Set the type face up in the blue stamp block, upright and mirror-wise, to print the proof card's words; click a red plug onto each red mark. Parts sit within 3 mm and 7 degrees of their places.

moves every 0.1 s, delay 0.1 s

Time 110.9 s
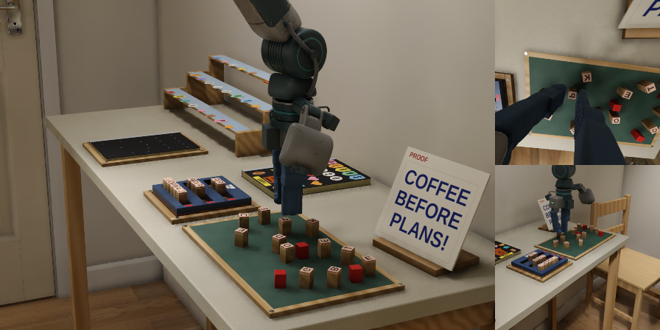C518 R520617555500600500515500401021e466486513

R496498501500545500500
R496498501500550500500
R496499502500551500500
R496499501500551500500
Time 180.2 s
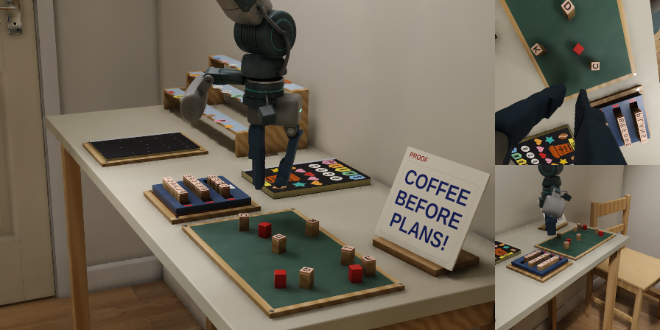C518 R513613568500600501406499533021e462486518

R536498449500526499500
R536498449500526499500
R535500449499526500500
R535503449499526500500
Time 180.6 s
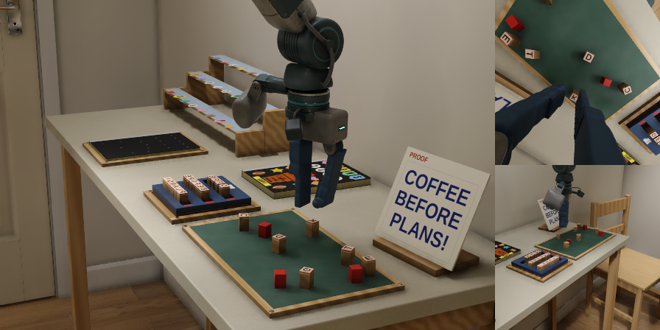C518 R528613549500600501423499564021e469485508

R534505452500525499500
R530507457500523499500
R524508465499519499500
R516507476499512500500
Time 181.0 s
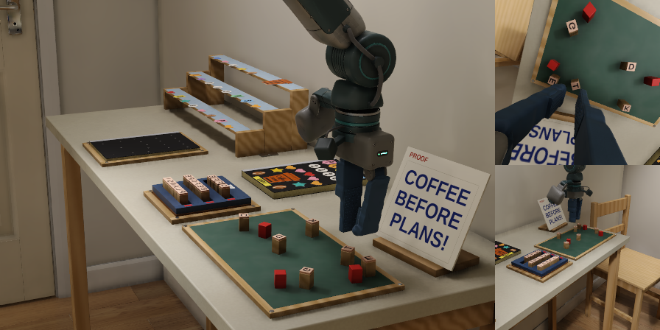C518 R543615528500600501453499588021e477490497

R508506487499506500500
R503503495500503499500
R499501499
hold
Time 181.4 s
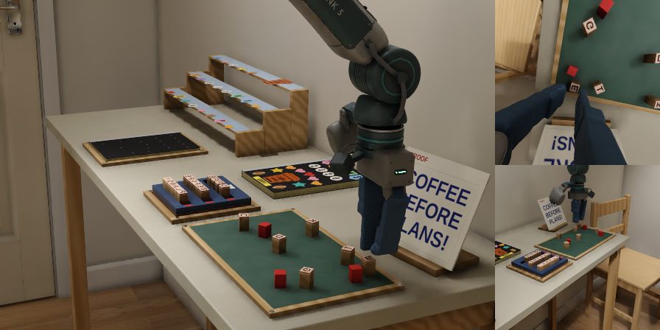C518 R549619521500600501465499594021e481494493

hold
hold
hold
R497499501
hold
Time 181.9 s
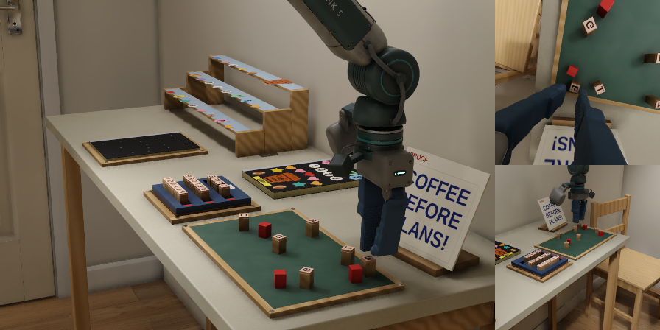C518 R548619521500600501465499594021e481493493

hold
hold
R498502500
R498506500
R498509500
